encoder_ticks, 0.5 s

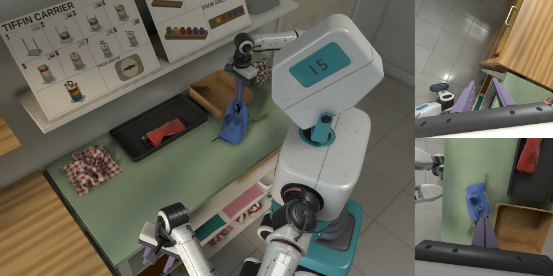R joints 114 65 -104 107 -78 95 -25, 423 -333 938, -1 0 -100, 91 -40 -1, 2. L joints 113 92 -98 126 85 -95 -48, 367 431 926, 22 12 -97, 96 15 24, 51. Torso joints 287. Base. Camera 51 764 1942, 29 -61 -74, -90 -43 0
3348,2790,864,3264,1163,3128,1761,2,3331,3097,929,3485,3012,962,1507,51,287,0,0,2048

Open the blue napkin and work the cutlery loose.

3350,2790,866,3263,1165,3132,1761,0,3331,3097,929,3485,3012,963,1507,51,287,0,0,2048
